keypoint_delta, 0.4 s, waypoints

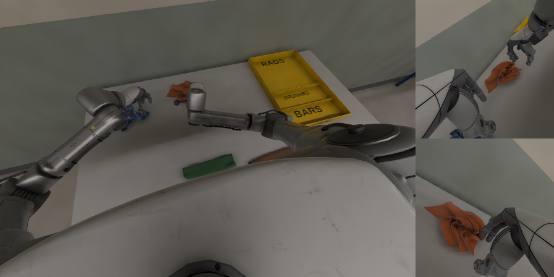R -68 593 535, -3 96 26, -1 -26 97, 44, tips 14 21 134, 25 80 135, 7 80 135, -11 43 72. L -285 525 422, 8 98 15, -28 17 -95, 27, tips 14 -21 134, 16 -81 136, 7 -47 80, -11 -44 71. Base. Camera 1461, 0 90 44, 100 0 0

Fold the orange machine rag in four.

R478534498503498534514476535t500500500i500500500m500500500r500500500 L500500500498501496500500504t500501500i500500500m500500500r500501500 B500500500
